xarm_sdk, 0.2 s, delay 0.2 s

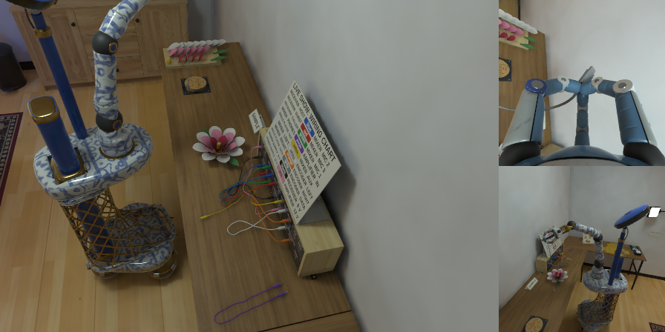R 599 259 712, 82 44 -37, 57 -67 47, 1, tips 0 -10 133, 5 2 131, -8 6 134. Base. Camera -111 -1351 1430, 38 56 -74, 86 -52 5
arm.set_servo_cartesian([598.6, 259.1, 712.5, 128.2, -53.7, 86.0])
arm.set_gripper_position(3)
arm.move_thumb(0.0, -9.9, 133.2)
arm.move_index(4.5, 2.3, 131.3)
arm.move_middle(-7.8, 6.0, 133.6)
base.move(0.0, 0.0, 0.0)

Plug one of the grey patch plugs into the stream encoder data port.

arm.set_servo_cartesian([598.0, 258.4, 713.0, 128.2, -53.7, 86.0])
arm.set_gripper_position(0)
arm.move_thumb(0.0, -1.3, 127.1)
arm.move_index(-4.0, -2.2, 124.6)
arm.move_middle(3.1, -2.0, 124.6)
base.move(-18.1, -39.9, 0.0)
